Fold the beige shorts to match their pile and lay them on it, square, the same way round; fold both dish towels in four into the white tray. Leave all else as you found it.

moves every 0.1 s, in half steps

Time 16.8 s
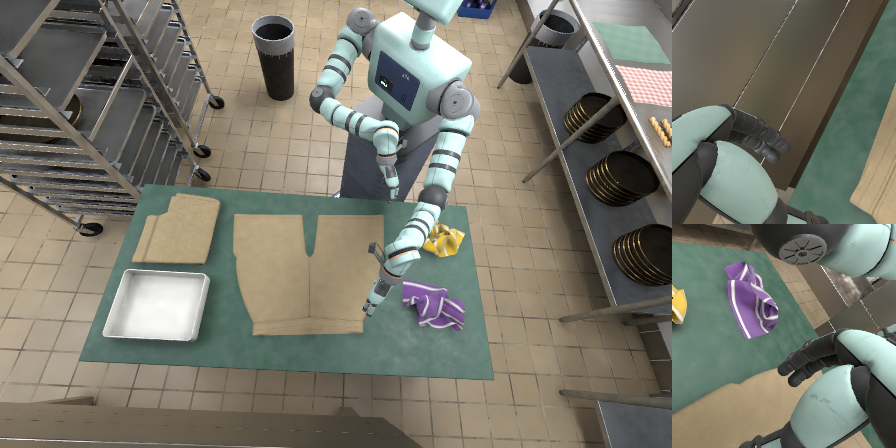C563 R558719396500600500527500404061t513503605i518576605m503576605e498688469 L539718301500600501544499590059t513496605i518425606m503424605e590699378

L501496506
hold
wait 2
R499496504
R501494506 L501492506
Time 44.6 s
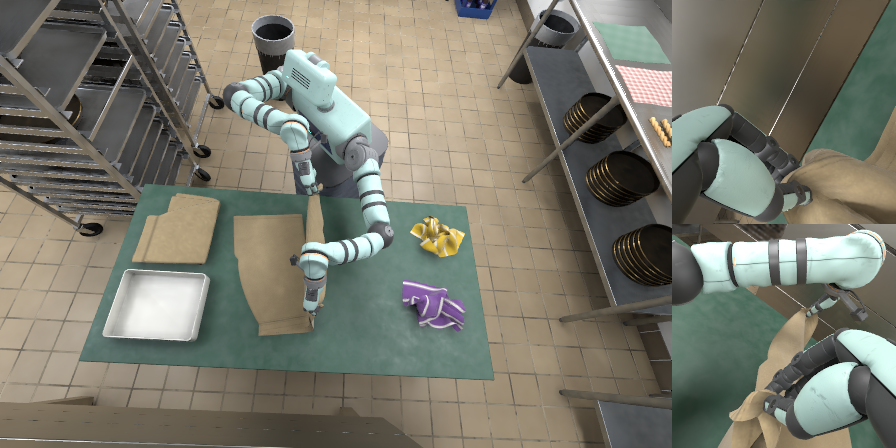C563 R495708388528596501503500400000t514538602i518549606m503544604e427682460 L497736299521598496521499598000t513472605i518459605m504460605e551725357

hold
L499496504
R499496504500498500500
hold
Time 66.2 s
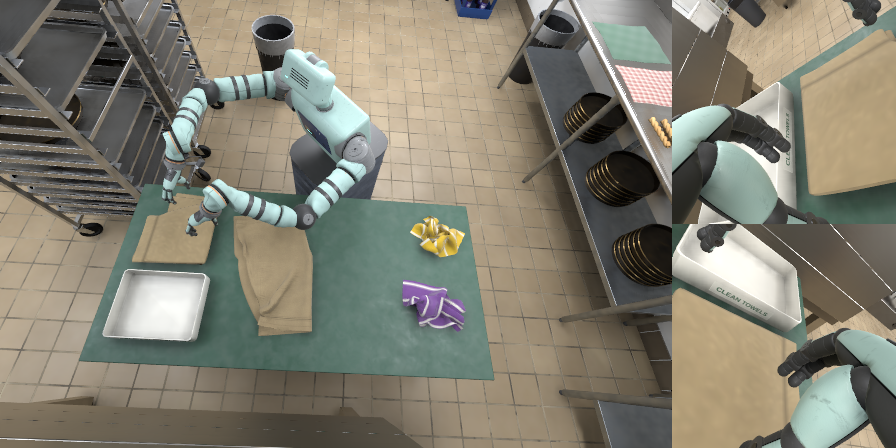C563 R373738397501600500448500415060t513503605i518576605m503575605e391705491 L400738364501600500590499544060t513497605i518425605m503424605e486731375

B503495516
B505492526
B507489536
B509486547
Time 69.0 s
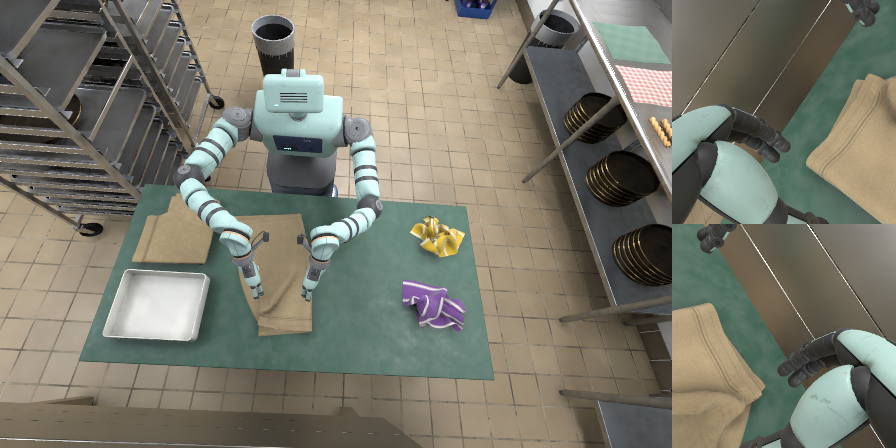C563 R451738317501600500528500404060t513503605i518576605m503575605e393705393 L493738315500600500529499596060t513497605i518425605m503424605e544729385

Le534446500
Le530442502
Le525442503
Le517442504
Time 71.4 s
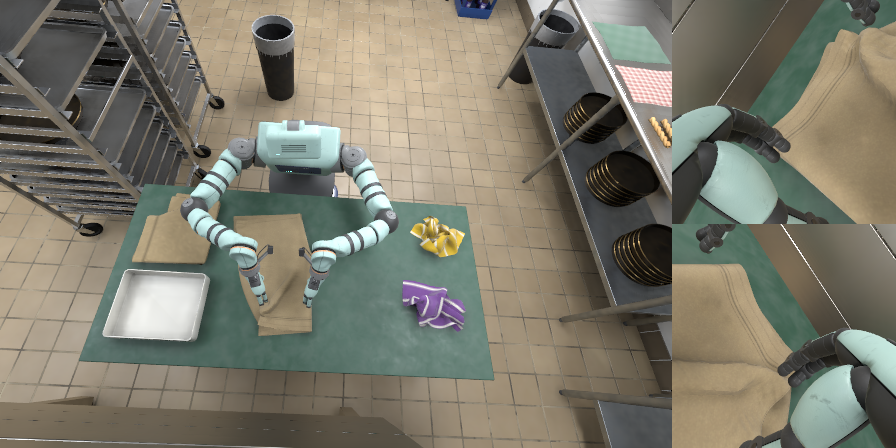C563 R451764316501600501528501404060t513503605i518576605m503575605e387740383 L493764315500600502529498596060t513497605i518425605m503424605e560739377

R500490507 L501488508
R501488508 L500486507
hold
hold
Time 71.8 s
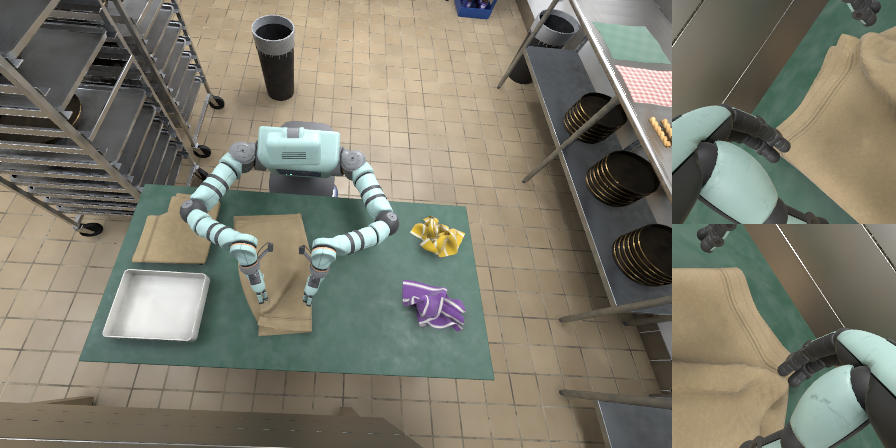C563 R451762318501600500528500404060t513503605i518576605m503575605e386741382 L493762316500600500529500596060t513497605i518425605m503424605e561740376

R500504497
R500502493 L499502494
R502500487504502501500 L499500487
R502500480506504502500 L498502479500498500500
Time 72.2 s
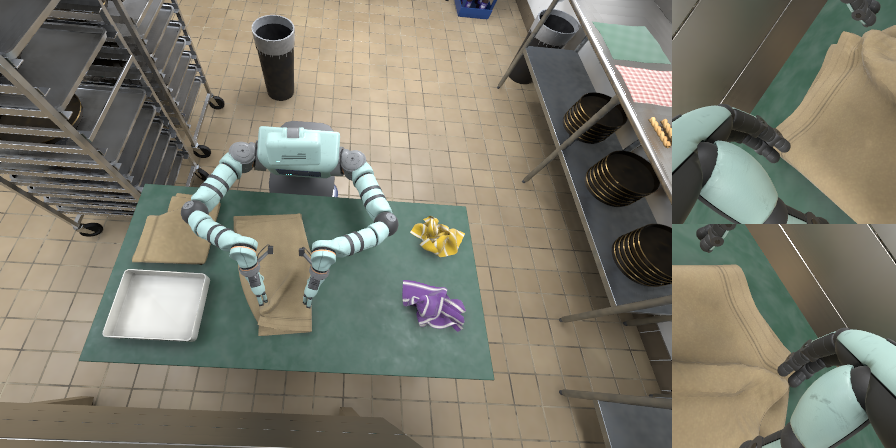C563 R451763316501600501527501404060t513503605i518576605m503575605e388741381 L493763314500600501529499596060t513497605i518425605m503424605e560740376

R503504475508504503500 L496506470500496500500
R503508472509504504500 L496508465
R502510470510504503500 L493510461500496500500
R503512472510504503500 L493510461
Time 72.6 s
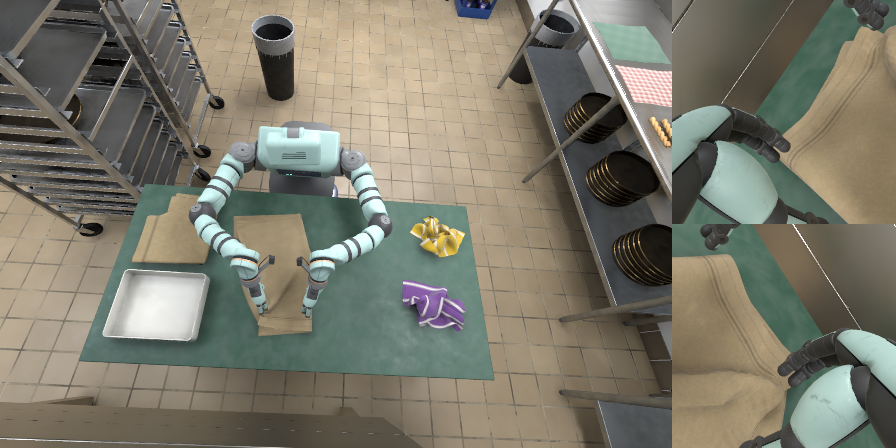C563 R451765309498600509524510403060t513503605i518576605m503575605e396740378 L492765306500600501526499597060t513497605i518425605m503424605e554742373

R503514478512506504500 L493512461497496500500
R503516482509506504500 L495514459497496500500
R503520485506504502500 L493516461498496499500
R501524488504504501500 L493518465498496499500
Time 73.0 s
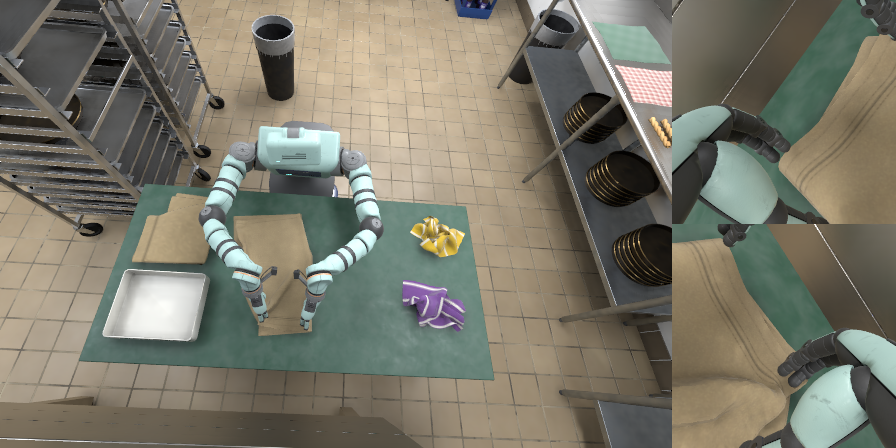C563 R452769304497598517520518404060t513503605i518576605m503575605e405741376 L491769296500600501523499597060t513497605i518425605m503424605e546743372

R500526493504504501500 L495518469497496500500
R500524497503502502500 L494516474
R500520500502502501500 L496512478500498500500
R502514501502502501500 L498508486
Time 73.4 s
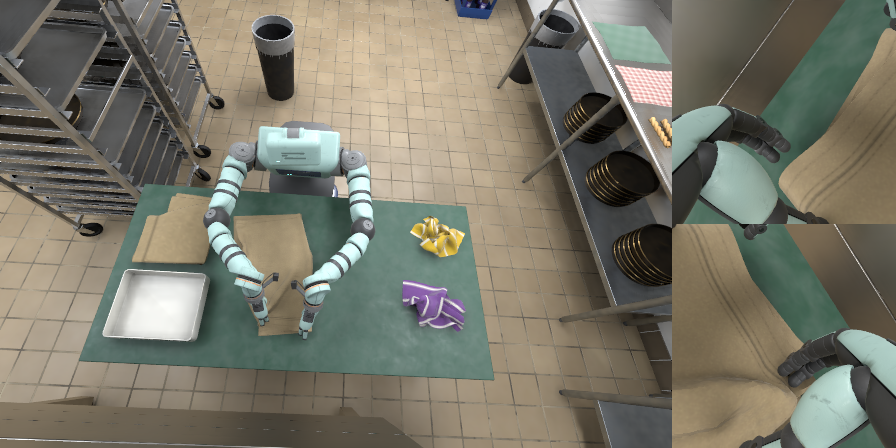C563 R452775302496598520518521404060t513503605i518576605m503575605e407743376 L490773289500600501521499598060t513497605i518425605m503424605e538744371

R500506503 L498504496
hold
hold
hold
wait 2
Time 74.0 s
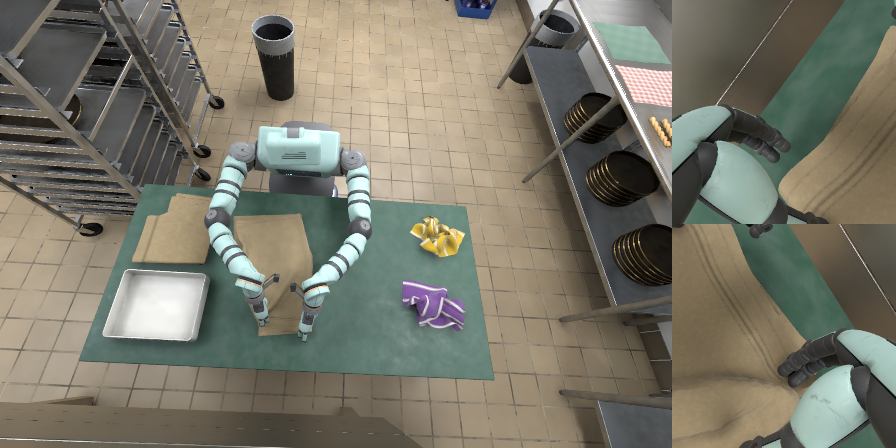C563 R452776302496598521517521404060t513503605i518576605m503575605e408743376 L489774288500600501521499598060t513497605i518425605m503424605e537745371

hold
R499500504
R499502504
R500502503
R500502503
hold
R499502502i501500499
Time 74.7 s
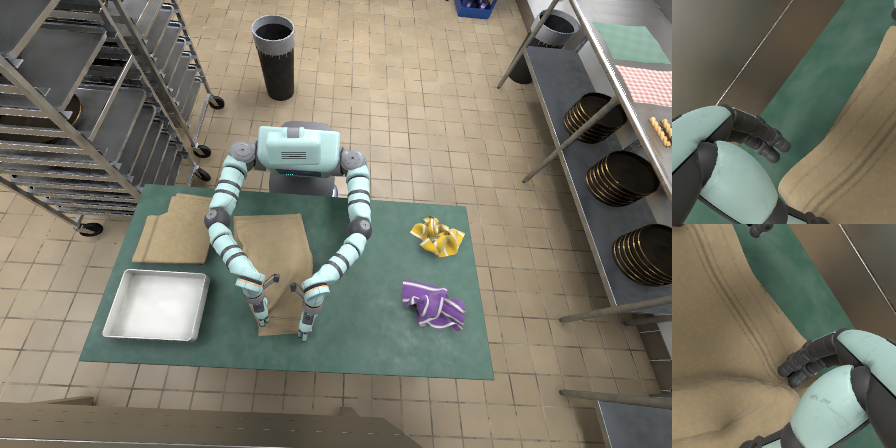C563 R452777302496598520517521404060t513503605i517575605m503575605e408744376 L489774288500600501521499598060t513497605i518425605m503424605e537745371

R501502496m501501500
R501502488
R499502487
R501502488i500503501m500504501
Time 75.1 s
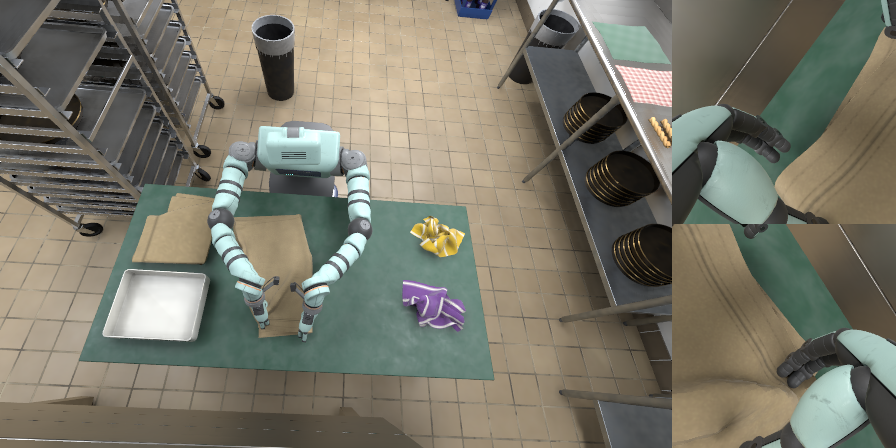C563 R452777300496598521517521404058t513503605i518573605m504574605e411743375 L489774288500600501521499598060t513497605i518425605m503424605e536745371

R499502487
R499502487i500504501
R499502487i500504500m499504501
R501502488m499504500
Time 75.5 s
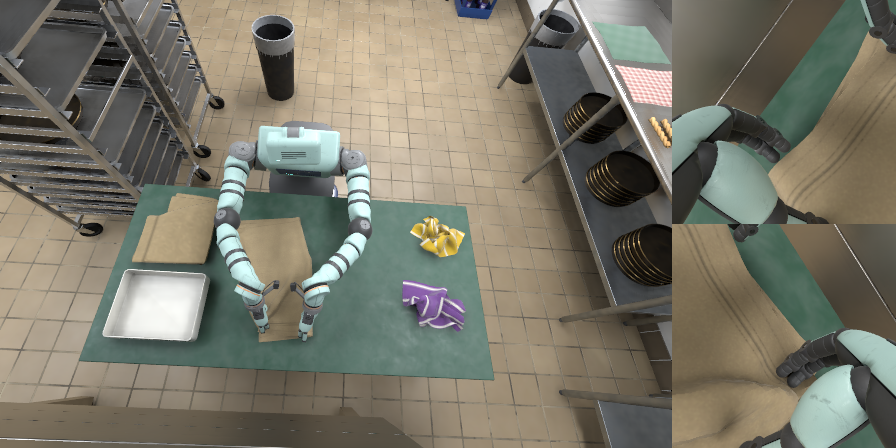C563 R453777296496598521518521404059t513503605i518574606m504575605e418742375 L489774289500600501521499598060t513497605i518425605m503424605e536745371

R500502490i500504499m499504500
R499502492
Ri500504499m499504500
Ri500504500
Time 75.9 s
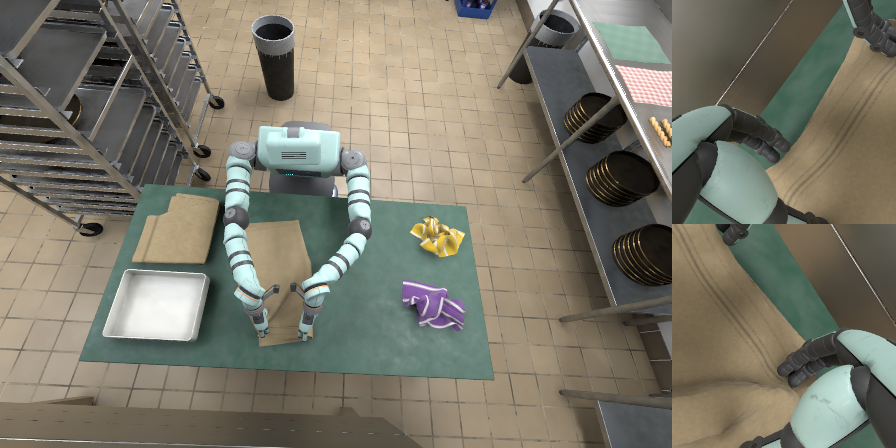C563 R453777293496598521518521404060t513503605i518575605m503575605e425740376 L489774288500600501521499598060t513497605i518425605m503424605e536745371

hold
hold
Ri500503500m500503501
R497502508498500499500 L500498507500498500500t500505500i500494500m500495500
R497504508497502498500 L498498516499496502500t500511500i500489500m500489500
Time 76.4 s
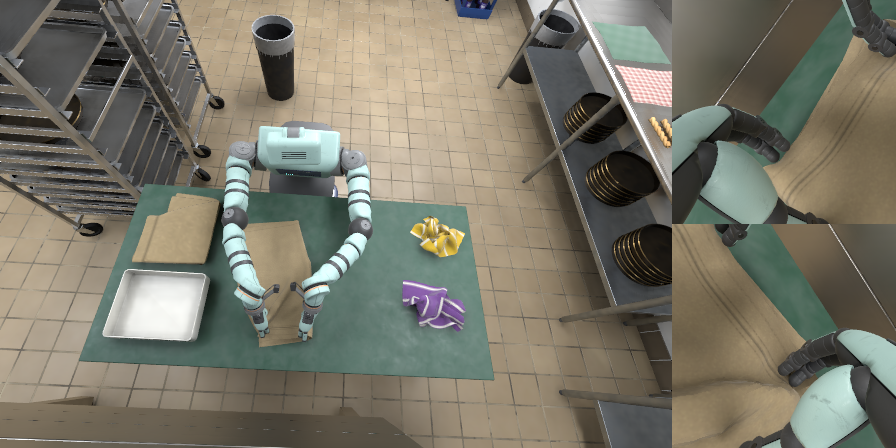C563 R453777293497598519518519404061t513503605i518577605m503577606e424740375 L489774289500600501520499598065t513499605i518422605m503422606e537745371

R496504509494502498500 L495498521497496500500t500513499m500487500
R496504509491500499500 L495498524498494499500i500493499
R497506508490500497500i500501499m500502500 L497500522500494500500i500496499
R498506506488500496500m500501500 L500500514500496500500
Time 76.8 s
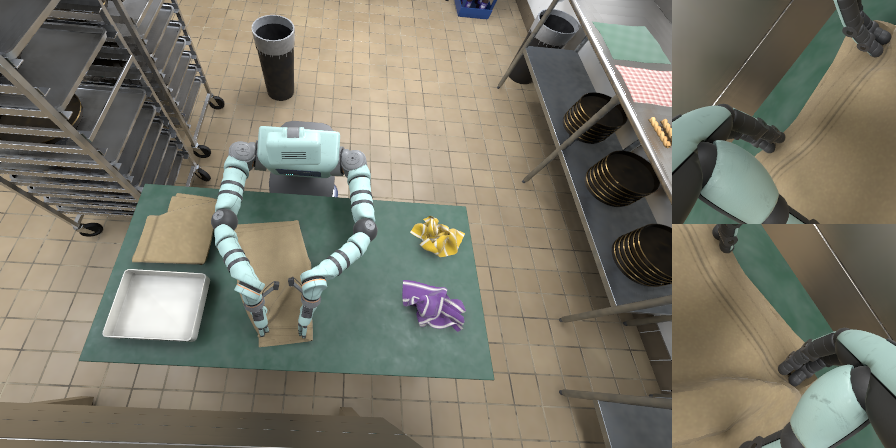C563 R453777294498599511517511402062t513503605i518577605m503577605e414744375 L488774293500600499516501599080t513510603i518412605m503411606e541746371

R498506506487500498500 L500504507500498500500
R498504506487500498500 L499508504
R498504506490500497500i499500500m500501500 L499510504
R498504506492500497500 L499510504
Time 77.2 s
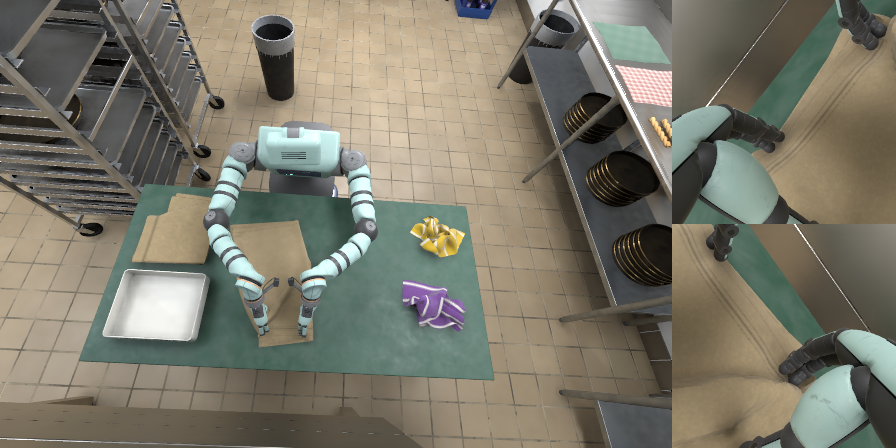C563 R453778294500600502517502402061t513503605i517577605m503577605e406746376 L488777294500600499515501599080t513511603i518411604m503410606e542747371

R498502506494500498500i500499501 L500506503
R498502506
Rm501500500
Ri500498500m500499500 L500498503
Ri500498500
hold
Rm500498501
Ri500498500
hold
Rm500498500
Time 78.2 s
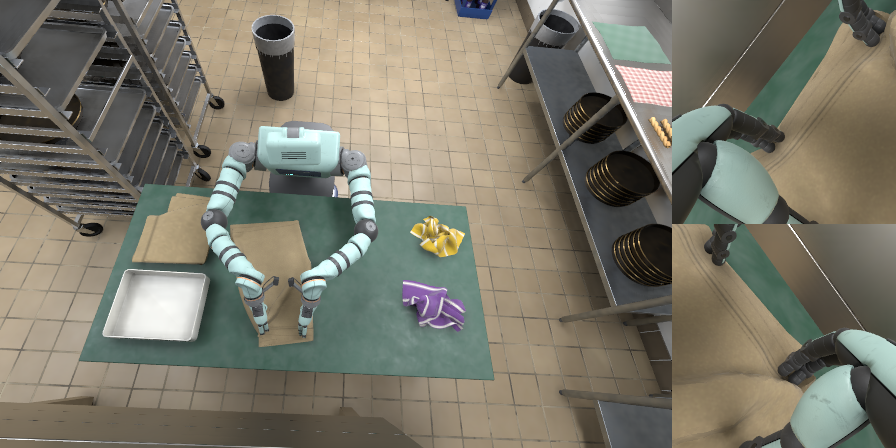C563 R453778294501600499518499402061t513503605i518576605m504577606e403747376 L488778294500600499515501599080t513511603i518411604m503410606e542748371

L499500502
R500504503m500497500 L499502502
L500502503
L500502503
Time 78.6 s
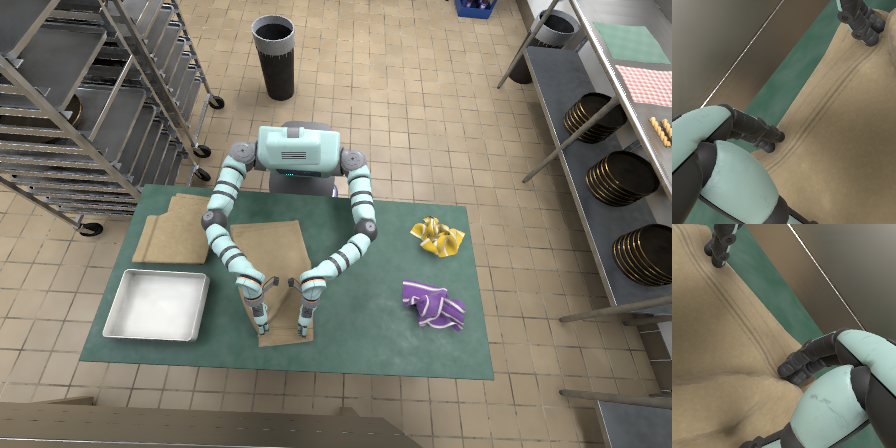C563 R453778294501600499518499402060t513503604i518575605m503576605e404747376 L488778294500600499515501599080t513511603i518411604m503410606e542748371

L500502503
R499504504
hold
hold
Ri500500501
L500500503m501500499
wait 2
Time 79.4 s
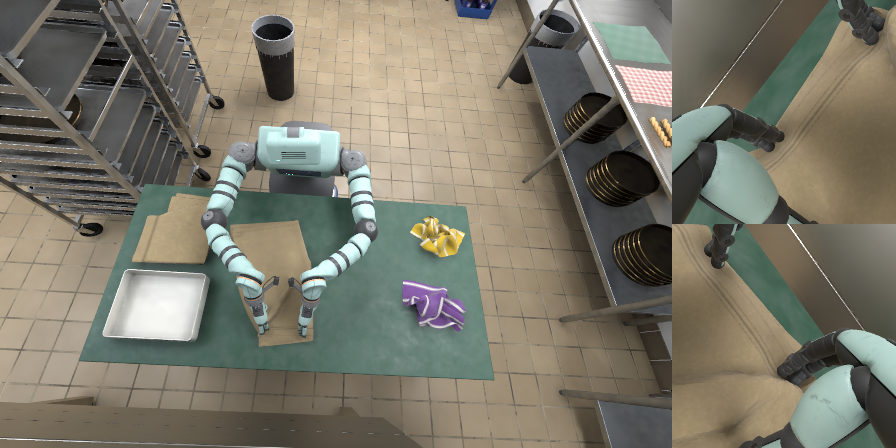C563 R453779294501600499518499402060t513503604i518575606m503576605e403747376 L488779294500600499515501599080t513511603i518411604m504410604e543748371

R499504502t500493500i501507500m500504501 Lm500501500
R498504499t500486498i501514498m500512500 Lm500501501
R500504497t500482497i501516497m500517500
R501504496t500485496i500516495m500517499
R502504494t500492497i500511495m500515499
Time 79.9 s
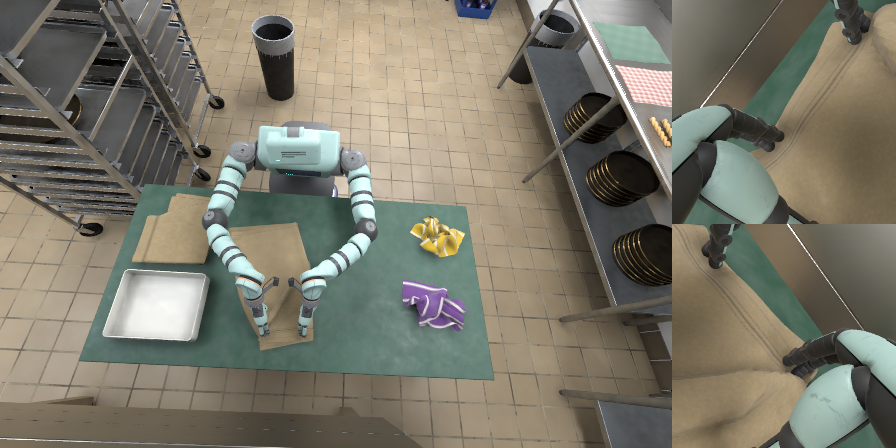C563 R453779294501600499518499402081t513487602i518590604m504588606e405747376 L488779294500600499515501599080t513511603i518411604m504410605e542748371

R501504496t500501500m500510498
R501504496t500504502i500498501
R501502496i500495503 Lm500502501
R501502496t500503501i499494503m500501500
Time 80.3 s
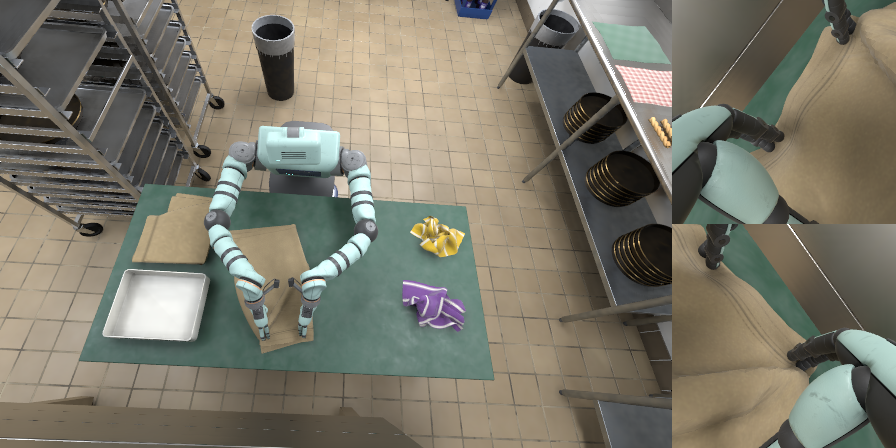C563 R453779292501600499518499402081t512487602i518594602m504596604e407747376 L488779294500600499515501599080t513511603i518411604m504410605e542748371

R501504496t500503501m499500500
R500504497i500496502m499499501
Rt500502501m499499501 Lt500499500
Rm500499501
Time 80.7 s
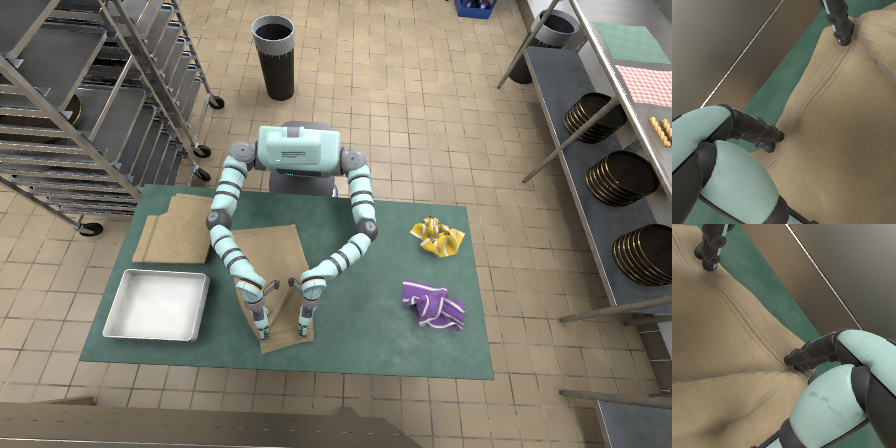C563 R454779291501600499518499402081t512489603i518589604m504593605e408747375 L488779294500600499515501599080t513510603i518411604m503410606e542748371

Rt501502501m500499501 Lt500500499m500501500
Rm500498500 Lt500501500
hold
Rm499497500
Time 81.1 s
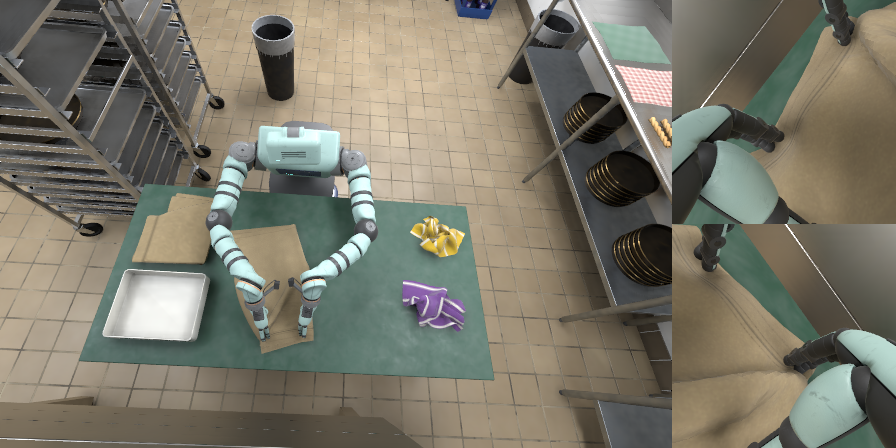C563 R454779291501600499518499402081t513490603i518589604m504592605e408747375 L488779294500600499515501599080t513511603i518411604m503410605e542748371

hold
Rm499497501
R498502503m500496501 L500498503
R498492503503498502500 L502492501503498500500
R496482502t500501500i500499500m500496501 L502486501503496500500
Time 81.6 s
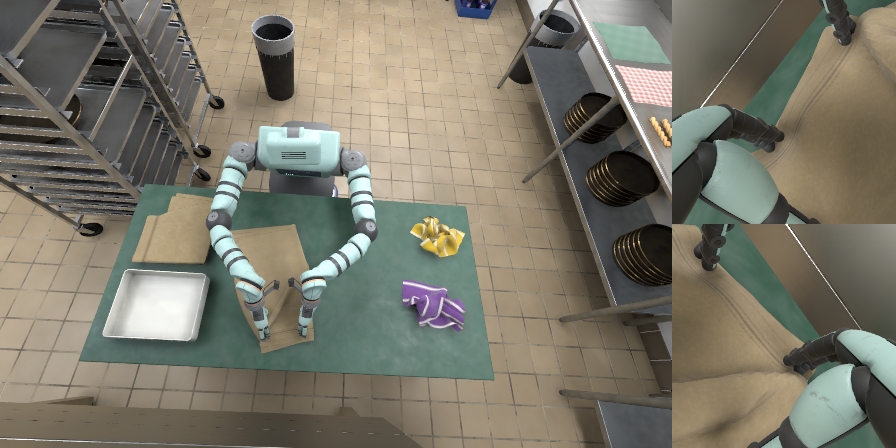C563 R453778291500600500518500402081t513490603i518589604m503590605e408747375 L488778294500600500515500599080t513510603i518411604m503410605e542748371

R495478504503496500500m500497501 L502482501500494500500m500501500
R494478505503492500500t500499500i500501500 L502482504500494500500
R487486508502486501500m500501500 L504488505500494500500m500499500
R480496508500482500500 L505496503500492500500m500499500
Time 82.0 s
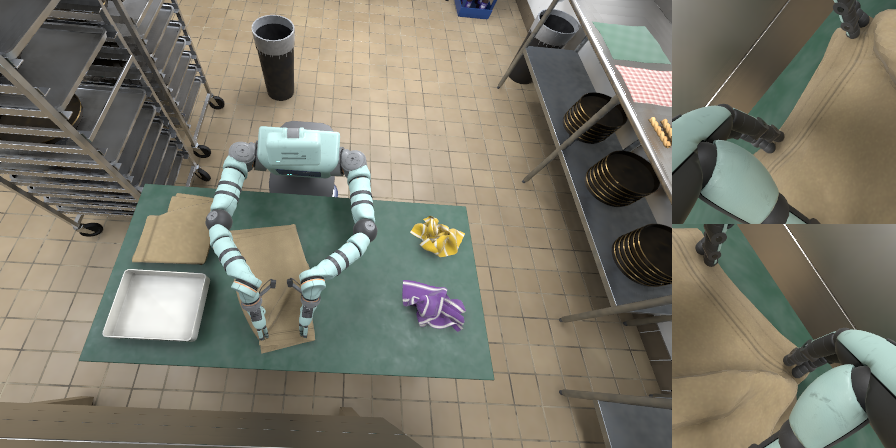C563 R452775291500600501525501403081t513490603i518589604m504588606e408745376 L489776293500600500510500599080t513510603i518411604m503411605e541746371

R477498505500482500500 L506500502500490500500
R481500506500484500500m500501500 L503500502500492500500
R488506506500488500500 L504502505500494500500
R494514505500492500500 L502506504500496500500
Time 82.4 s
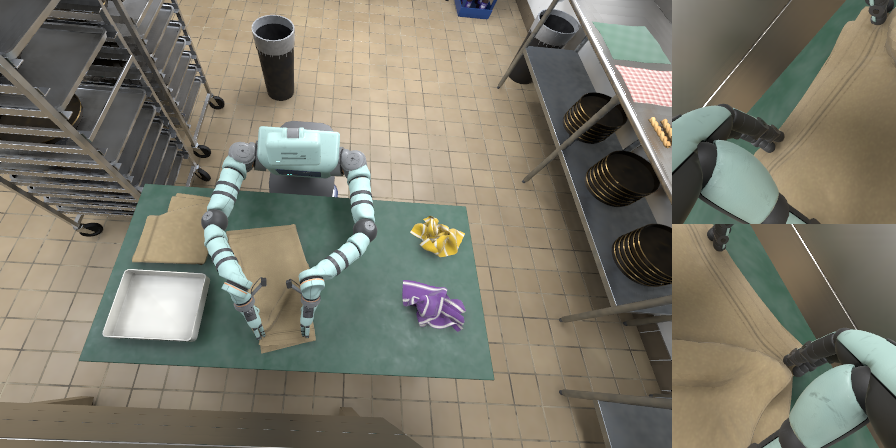C563 R448776291500600501536501407081t513490603i518589604m503589606e404747376 L490776293500600500504500600080t513511603i518411604m503410605e541746371

R499518504500494500500 L503510502500498500500
R500516503500496500500 L502510504
hold
R499502504 L500500503
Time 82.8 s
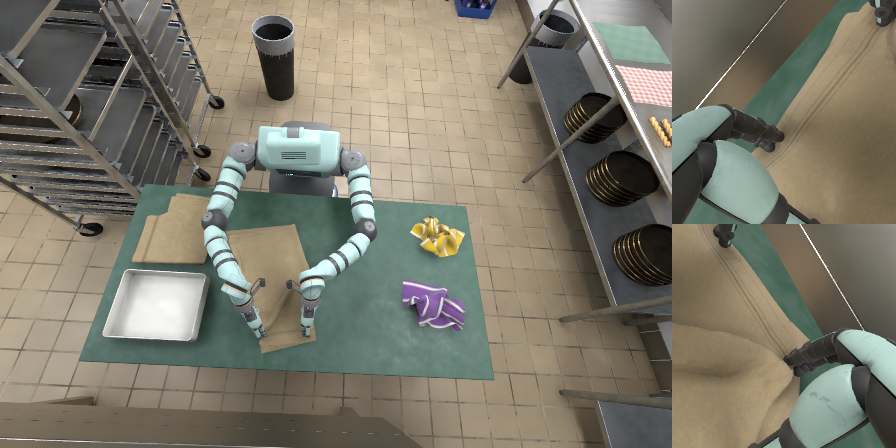C563 R448779292500600501539501408081t513490603i518589604m503590605e403749376 L490778294500600500503500600080t513511603i518411604m504410605e542747371

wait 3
Ri499500500
R500504503m500499500 L500500503
L500502503
hold
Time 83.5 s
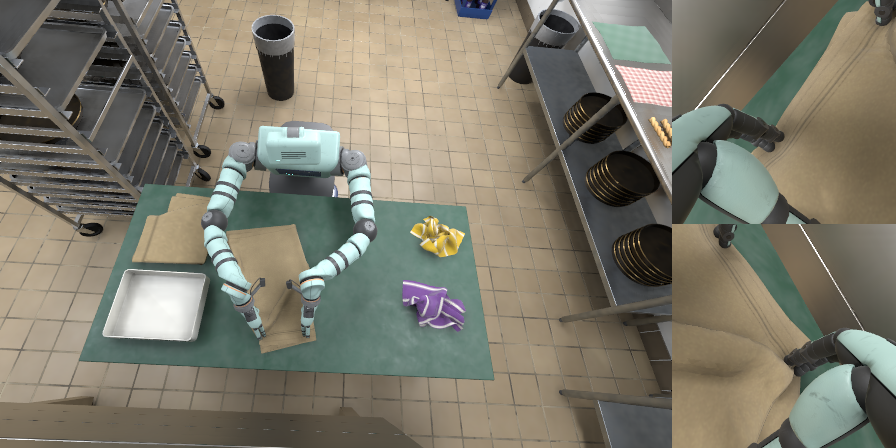C563 R448779292500600500539500408081t513490603i518589604m503590605e403749376 L490779294500600500503500600080t513511603i518411604m504410605e542747371

R500504503 L502502501m500501500
R500506503
L502504501
Rm501499501
Rt499500500
hold
R500506503m501498501
Lm499501501
Rt500499500
Ri501500500
Lm499502501
Rt500503501i500498501m501496501 L502504501t500498501i500503501m500503500
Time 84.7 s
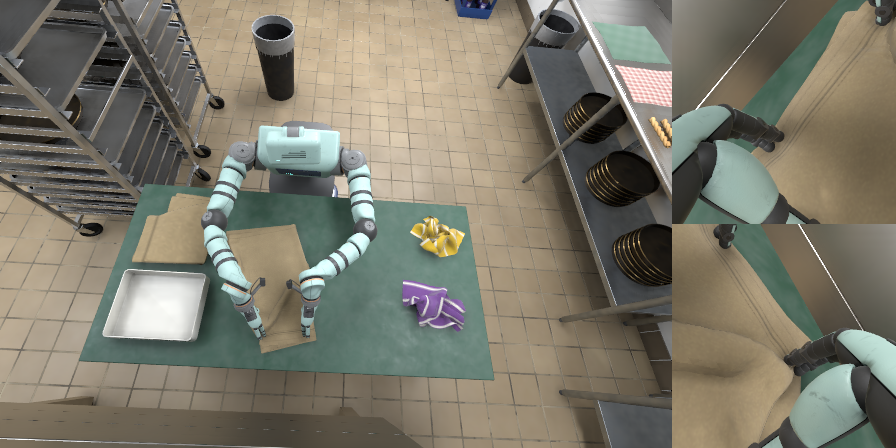C563 R448779292500600500539500408081t513489603i518589604m503590605e403749376 L490779294500600499504501600080t513511603i518411604m503410605e542748371

R499506504t500505501i500495501m500494500 L500504503t500495501i500505501m500506500
R497506508 L501504506i500505501m500505500
R496506509t500505501i500495501 L501504508t500494501i500505500m500506500
R496506509t500507501i500492501m500493501 L500504510i500503500m500506501
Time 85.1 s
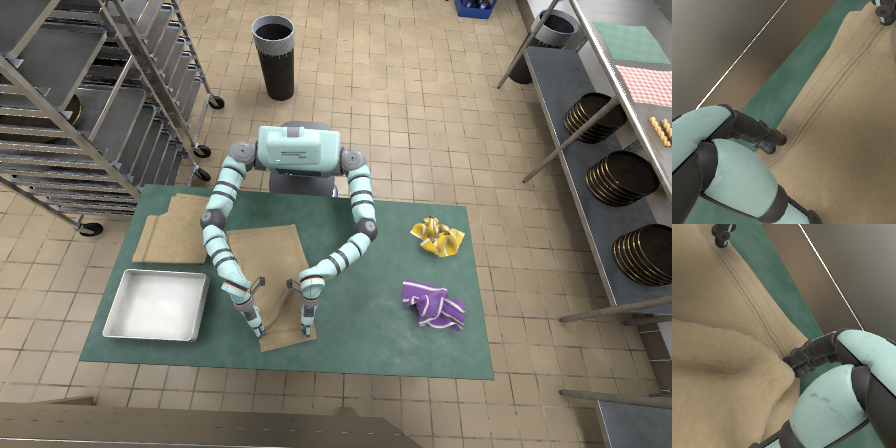C563 R447779292500600500539500408081t513493604i518587605m503588604e402750376 L490779294500600499503501600079t513507604i518415606m503414605e543748371

R497506508t500507501m500493501 L500504510i500502500m500506501
R497506508i500493501 L501504508i500501499m500506500
R496506509t500505500i500493501m500494501 L501506508t500498500i500500499
R496508509m500494501 L501506508i500500499m500505500
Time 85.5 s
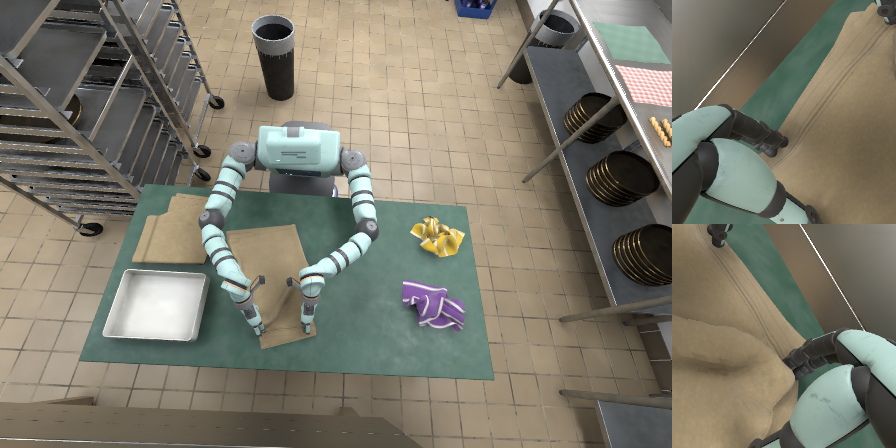C563 R447779293500600500539500408073t512498605i518583605m503584605e400750377 L490779295500600499504501600074t513504604i518418606m504417605e544748371

R494508508t500504500 L503506510t500498500i500495499m500506501
R494508508t501505500i499494500m500494500 L503506510503498500500t500498500
R494508508t501505500 L501506508t500496500
R494508508t501505500i499494500 L503506507m499500500
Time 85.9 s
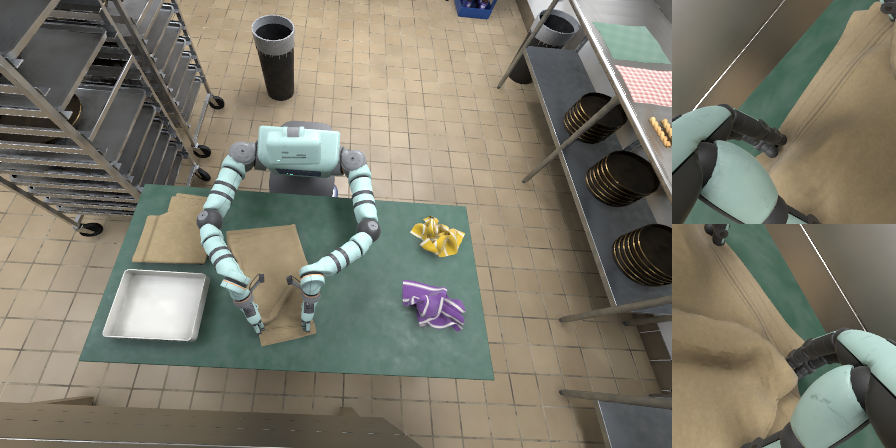C563 R447779295500600500539500408066t512503604i518580605m504582605e398750377 L490779297500600499503501600072t513501605i518415606m504418605e545748371

R494508508t501505500i499493501m500494501 L503506507
R494506508t501505500i499493501m500494501 L501506508t500496499
R494506508t500505500i499493501m500494501 L501506508t500496500m499501501
R494508508t500505500 L503504507t500496500
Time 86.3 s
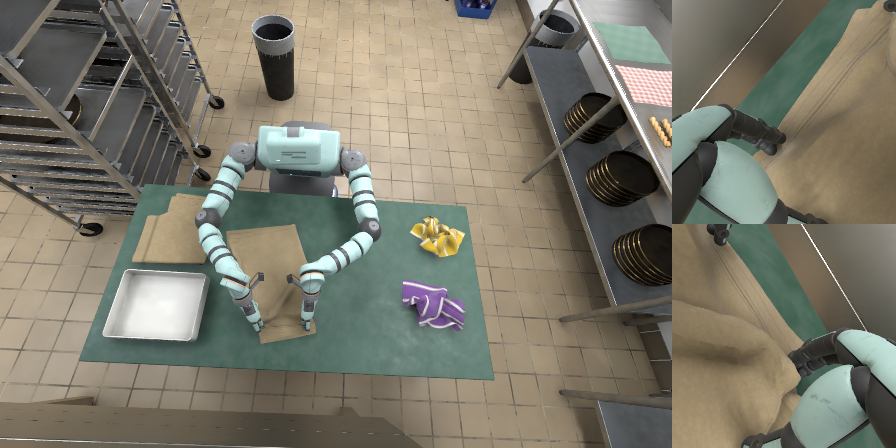C563 R446779296500600500539500408059t512507604i518578605m504579605e397750378 L490779298500600499503501600070t512497604i518413605m504415605e546748371

R494508508t500505500m499495500 L504504508t500494500m499501500
R493506507 L503506510m499501500
R493506507t501504500m500495500 L501506508t500495500m499501500
R494506508i499499500m500495500 L503506507t500494500
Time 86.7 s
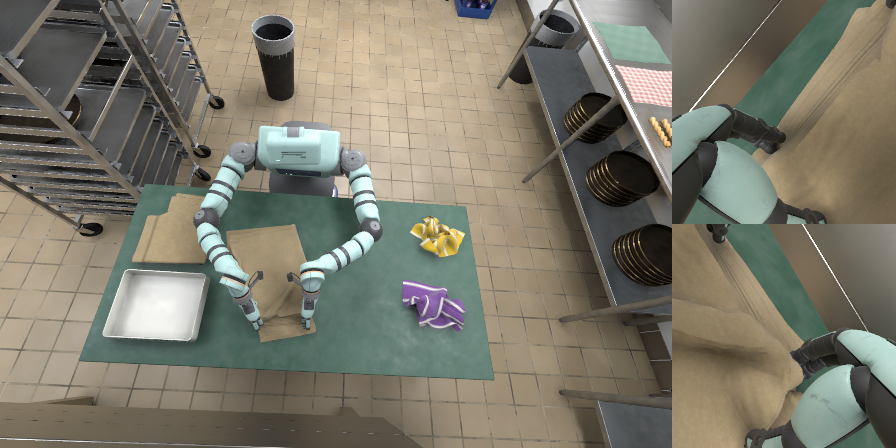C563 R445779298500600500539500408052t512512604i519578605m503576605e395751378 L490779300500600499503501600066t512492604i518413605m504413605e547748372

R494506508t500503500m500495500 L503504507t500494500
R494508508t500503500i499499500m500495500 L503504510t500494500
R494506508m500495500 Lt500494500
R494506508t500502500m500495500 L503506507t500495500
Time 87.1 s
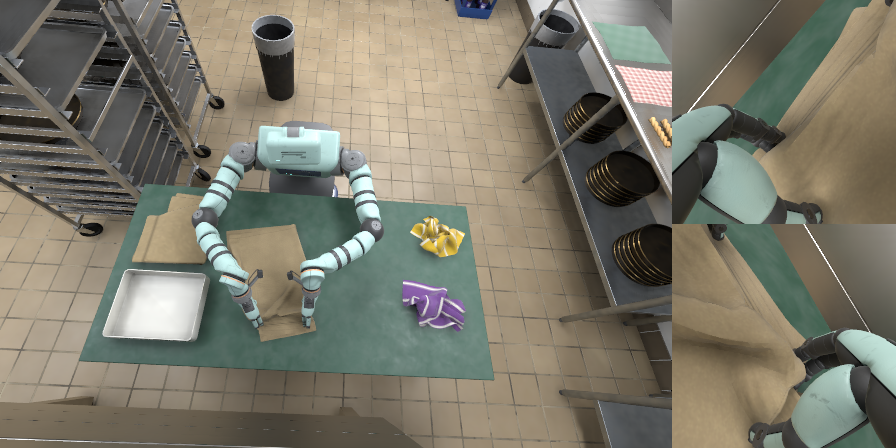C563 R445779299500600500539500408048t513516604i519581605m503571605e393751379 L490779301500600500503500600062t513487604i518413605m504413605e548748372

R495506507t500502500m500495500 L501506508t500495500
R495506507m500495500 L501506508t500495500
R495506507t500501501i499497501m500495500 L503506507
R494506508m500495500 L504506508t500497500
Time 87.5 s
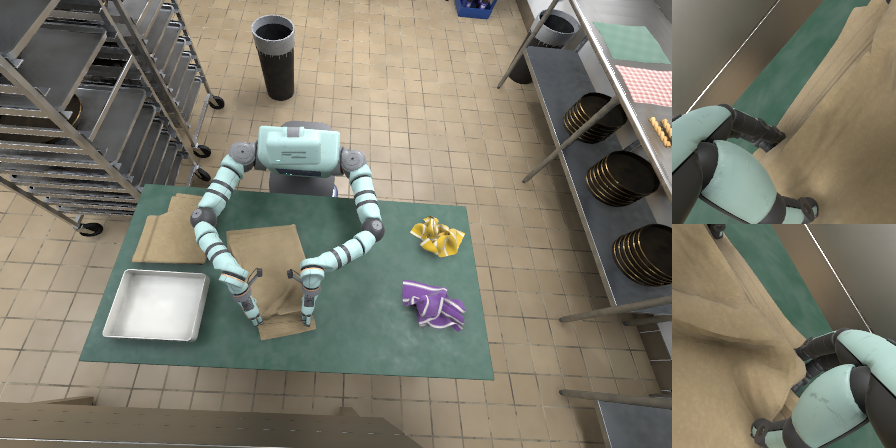C563 R444779300500600500539500408042t513520604i519581605m503567605e392751379 L490779303500600500503500600056t512482604i518413605m504413605e549748372

R494508508t500501501m500495500 L504506508
R495508507t500502500i499498500m500495500 L503506507t500498500
R497506505t500502500m500495500
Rt500502500m500494499
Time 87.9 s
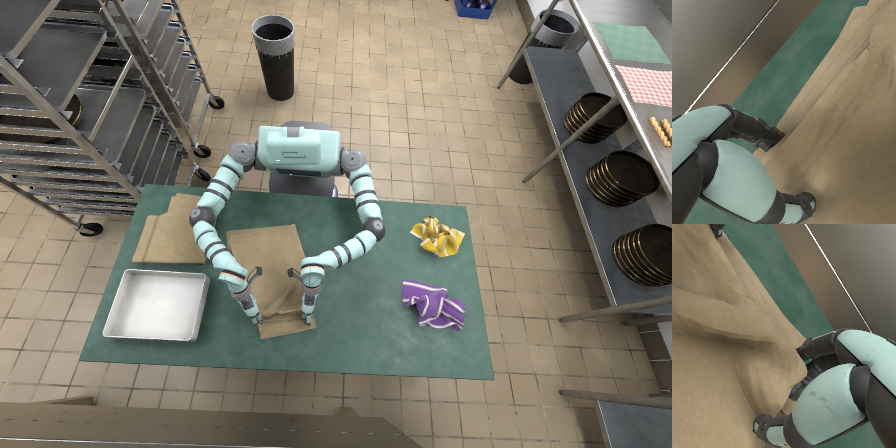C563 R444779301500600500539500408037t513523604i519582605m503564606e391751380 L490779304500600499503501600053t513479604i518413605m504413605e550748372

hold
Rm500494500 Lt500504500m499502501
Rt500502500m500495500 Lt501493498i499508502m499506501
Ri499498501m500495500 L502508501t502481494i499517503m499511501
